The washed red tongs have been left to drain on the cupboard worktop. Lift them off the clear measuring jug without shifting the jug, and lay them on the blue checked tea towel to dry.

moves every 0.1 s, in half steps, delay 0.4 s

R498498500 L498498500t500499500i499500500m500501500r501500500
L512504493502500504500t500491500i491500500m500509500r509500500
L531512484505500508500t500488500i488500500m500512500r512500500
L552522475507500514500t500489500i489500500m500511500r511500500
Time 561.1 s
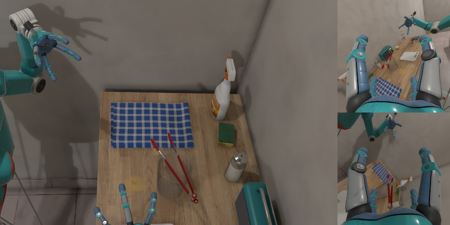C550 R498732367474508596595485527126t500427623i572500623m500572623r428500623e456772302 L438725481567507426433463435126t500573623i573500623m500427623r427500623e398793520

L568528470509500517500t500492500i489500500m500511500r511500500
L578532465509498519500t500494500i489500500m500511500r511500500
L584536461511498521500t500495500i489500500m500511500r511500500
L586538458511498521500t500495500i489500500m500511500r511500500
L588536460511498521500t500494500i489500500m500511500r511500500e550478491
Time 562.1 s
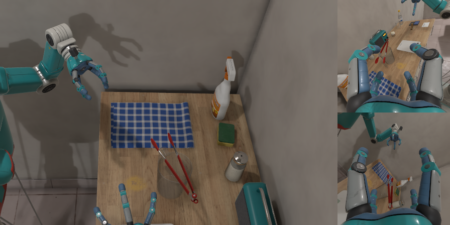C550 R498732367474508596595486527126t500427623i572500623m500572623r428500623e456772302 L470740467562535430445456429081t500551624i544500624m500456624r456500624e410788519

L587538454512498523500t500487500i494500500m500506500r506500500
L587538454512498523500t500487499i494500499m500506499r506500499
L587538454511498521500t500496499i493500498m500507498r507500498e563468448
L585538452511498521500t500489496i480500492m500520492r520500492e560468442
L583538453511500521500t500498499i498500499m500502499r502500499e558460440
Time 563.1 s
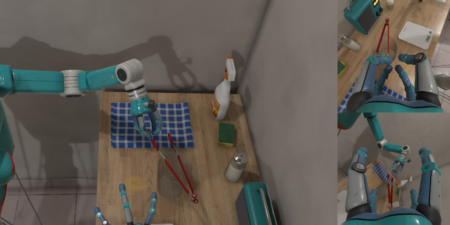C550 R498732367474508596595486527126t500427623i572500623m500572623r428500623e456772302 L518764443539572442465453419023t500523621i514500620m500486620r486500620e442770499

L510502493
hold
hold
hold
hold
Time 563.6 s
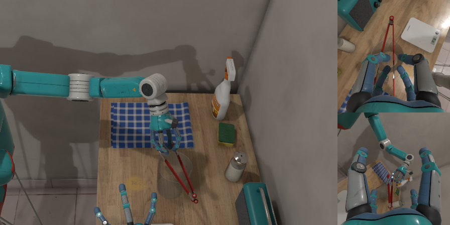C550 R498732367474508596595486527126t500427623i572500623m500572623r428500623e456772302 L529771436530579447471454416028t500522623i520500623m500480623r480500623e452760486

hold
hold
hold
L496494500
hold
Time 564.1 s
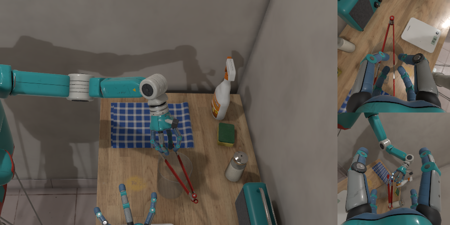C550 R498732367474508596595486527126t500427623i572500623m500572623r428500623e456772302 L529771436531579447471454416030t500522623i522500623m500478623r478500623e452760486

hold
L500498496
L507508484
L516518469500498500500
L520528463
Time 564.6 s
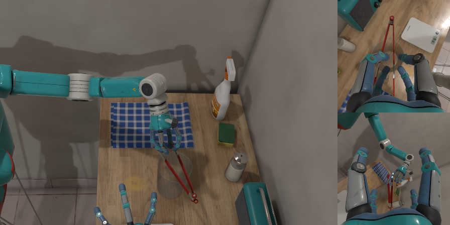C550 R498732367474508596595486527126t500427623i572500623m500572623r428500623e456772302 L529770436531579447471454416030t500522623i522500623m500478623r478500623e452760486

L520534461
L516536469
L511536479
L505530488
L503522492
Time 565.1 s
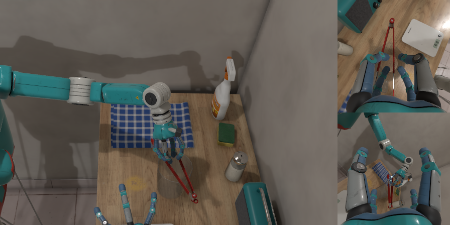C550 R498732367474508596595486527126t500427623i572500623m500572623r428500623e456772302 L533775430531579447472454416030t500522623i522500623m500478623r478500623e453760482

L500510494
L498502498
hold
hold
L498500500t500496500i496500500m500504500r504500500
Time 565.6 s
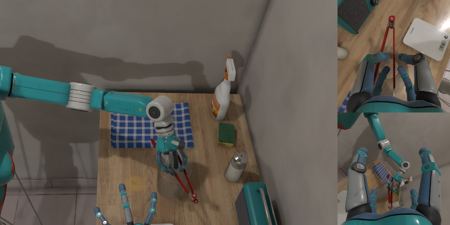C550 R498732367474508596595486527126t500427623i572500623m500572623r428500623e456772302 L536784425531579447472454416030t500522623i522500623m500478623r478500623e453761477

L498502500i495500500m500505500r505500500
L498502500t500496500i495500500m500505500r505500500
L498500500t500496500i495500500m500505500r505500500
Lt500496500i495500500m500505500r505500500
Lt500496500i495500500m500505500r505500500
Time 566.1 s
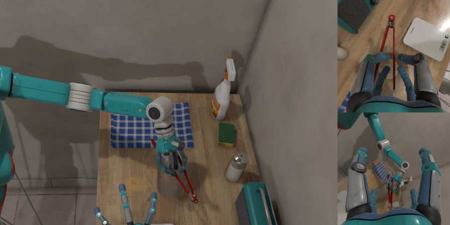C550 R498732367474508596595486527126t500427623i572500623m500572623r428500623e456772302 L536785425531579447472454416027t500520623i520500623m500480623r480500623e453762476

Lt500496500i494500500m500506500r506500500
Lt500496501i494500500m500506500r506500500
Lt500496500i494500499m500506499r502500499
L498498500t500495500i494500499m500502499r500500499
Lt500497498i495500497m500505497r507500497
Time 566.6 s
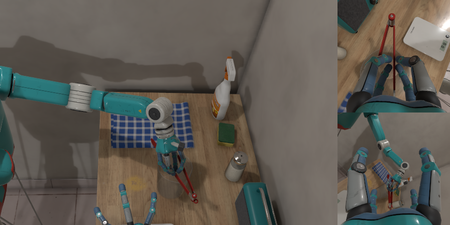C550 R498732367474508596595486527126t500427623i572500623m500572623r428500623e456772302 L536785425531579447472454416014t500514623i513500623m500487623r487500624e453762476

Lt500491495i486500492m500514492r517500492
Lt500485490i478500485m500522485r524500485
Lt500484490i476500483m500524484r525500483
hold
hold
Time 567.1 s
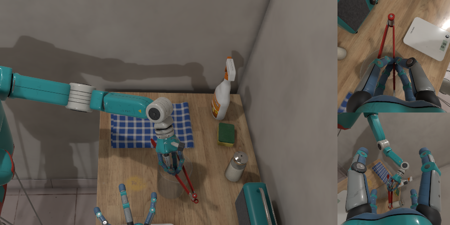C550 R498732367474508596595486527126t500427623i572500623m500572623r428500623e456772302 L536785425531579447472454416006t500510623i509500624m500491623r489500623e453762476

hold
hold
hold
L496476502
L495454508500498500500
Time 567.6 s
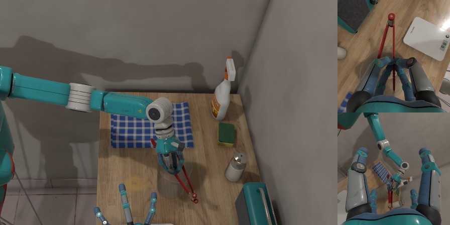C550 R498732367474508596595486527126t500427623i572500623m500572623r428500623e456772302 L536785425531579447472454416003t500509622i507500623m500492623r491500623e453762476

L492438525500492500500
L487436543500484500500e496494532
L478452570500480500500e485512549
L472474594500476500500e472526568
L471492606500476500500e465530572
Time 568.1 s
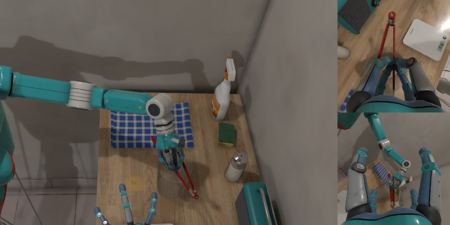C550 R498732367474508596595486527126t500427623i572500623m500572623r428500623e456772302 L536781426531579447473454415003t500509622i507500623m500492623r491500623e453760477

L471502606500476500500
L470516602500476500500
L472528598500476500500
L474544594498476502500
L475558586498474502500e446546539
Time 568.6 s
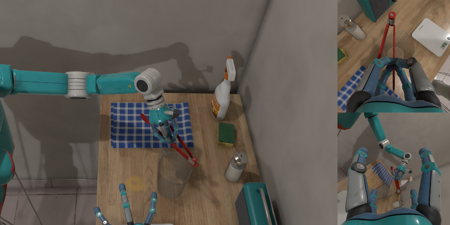C550 R498732367474508596595486527126t500427623i572500623m500572623r428500623e456772302 L530772449542579455491454412003t500509622i507500623m500492623r491500623e448764492

L479570576498474502500e446550530
L481578571500476502500e446548526
L480582565500478500500e447544519
L482582559498480500500e451542513
L487576545
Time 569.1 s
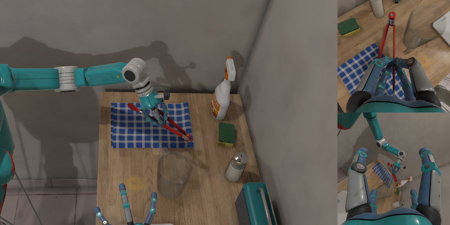C550 R498732367474508596595486527126t500427623i572500623m500572623r428500623e456772302 L523784474551579465512453413003t500509622i507500623m500492623r491500623e435774508

L490572531500496502500
L493558518
L495544510500500500500
L496522504
hold
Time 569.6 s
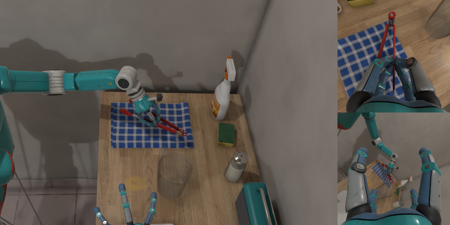C550 R498732367474508596595486527126t500427623i572500623m500572623r428500623e456773302 L520807490555579472526452416003t500509622i507500623m500492623r491500623e422785512

hold
hold
hold
hold
L498500500
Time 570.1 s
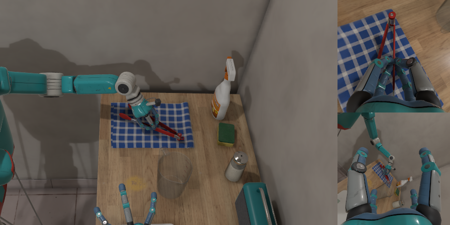C550 R498732367474508596595486527126t500427623i572500623m500572623r428500623e456773302 L519815492555579472527452416003t500509622i507500623m500492623r491500623e419788512

L498506500
L498510498
L498508498
L498508500
L498508500
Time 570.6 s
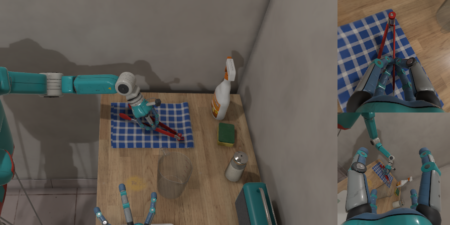C550 R498732367474508596595486527126t500427623i572500623m500572623r428500623e456773302 L519816492555579472527452416003t500509622i507500623m500492623r491500623e419788512

L498508500
L498506500
L498508500
L498494500
hold
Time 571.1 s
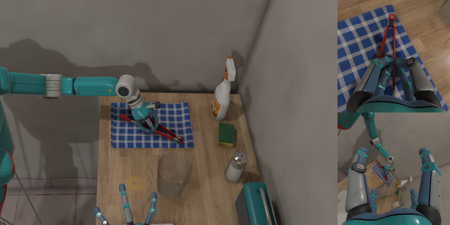C550 R498732367474508596595486527126t500427623i572500623m500572623r428500623e456773302 L519819492555579472527452416003t500509622i507500623m500492623r491500623e418789511

hold
hold
hold
hold
L498498500t500492496i487500493m500512493r513500493
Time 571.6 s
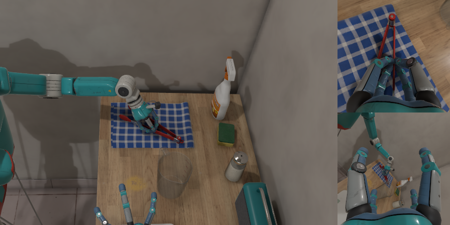C550 R498732367474508596595486527126t500427623i572500623m500572623r428500623e456773302 L519819492555579472527452416003t500509622i507500623m500492623r491500623e418789511

Lt500499500i499500500m500501500r501500500
Lt500501500i501500500m500499500r499500500
L498496502t500503499i502500499m500498499r498500499
Lt500503499i503500499m500497499r497500499
Lt500506499i508500499m500493499r494500499
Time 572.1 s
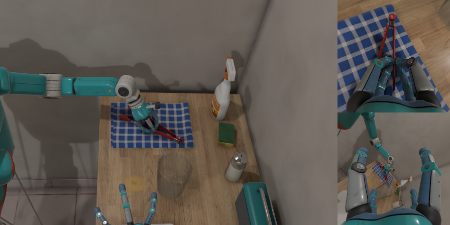C550 R498732367474508596595486527126t500427623i572500623m500572623r428500623e456773302 L519819492555579472527452416004t500509623i508500623m500492623r491500623e418789511

Lt500506500i507500500m500493500r494500499
Lt500503501m500495501r496500500
Lm500498501
L498494498r500500501
hold
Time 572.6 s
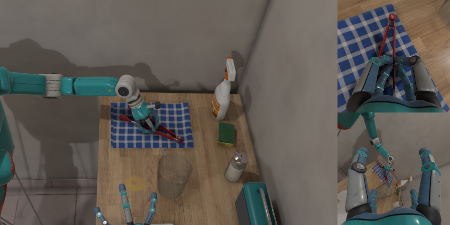C550 R498732367474508596595486527126t500427623i572500623m500572623r428500623e456773302 L519819492555579472527452416015t500515622i513500622m500487622r486500623e418789511

hold
hold
L500478500t500508500i509500500m500491500r492500500
L498460498t500517500i517500500m500483500r483500500
L492442499t500520500i521500501m500479500r479500500
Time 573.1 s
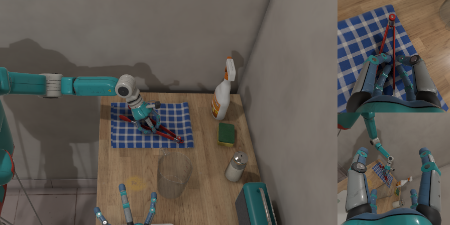C550 R498732367474508596595486527126t500427623i572500623m500572623r428500623e456773302 L519819492555579472527452416020t500517623i517500623m500483623r483500623e418789512

L484432497
L470422496i509500500
L457418493e487488521
L451422491m500499500
L453432491
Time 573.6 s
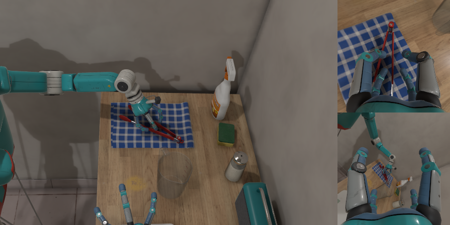C550 R498732367474508596595486527126t500427623i572500623m500572623r428500623e456773302 L518812492555579472527452416048t500532623i530500623m500470623r470500624e419787513

L459444493
L470456496
L482474497
hold
hold
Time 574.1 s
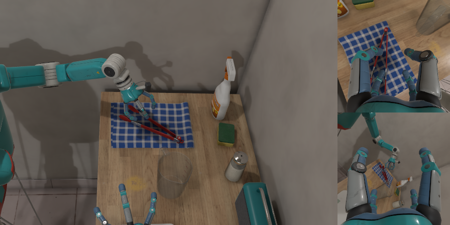C550 R498732367474508596595486527126t500427623i572500623m500572623r428500623e456773302 L507790490555579473527452416064t500538623i539500623m500461623r461500624e416782519

hold
hold
hold
hold
hold
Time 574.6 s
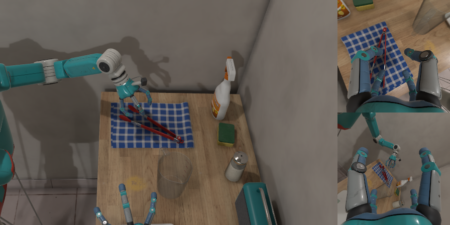C550 R498732367474508596595486527126t500427623i572500623m500572623r428500623e456773302 L504786489555579472527452416064t500538623i539500623m500461623r461500624e415781521

hold
hold
hold
hold
hold
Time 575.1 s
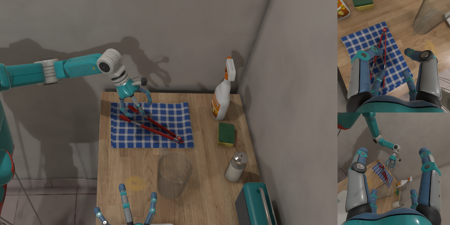C550 R498732367474508596595486527126t500427623i572500623m500572623r428500623e456773302 L504786489555579472527452416064t500538623i539500623m500461623r461500624e415781521

hold
hold
hold
hold
hold
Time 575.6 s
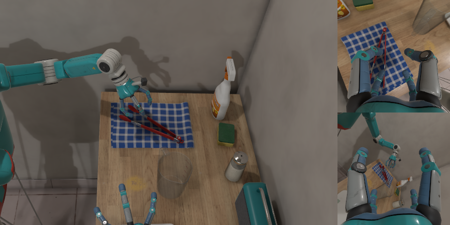C550 R498732367474508596595486527126t500427623i572500623m500572623r428500623e456773302 L504786489555579472527452416064t500538623i539500623m500461623r461500624e415781521

done
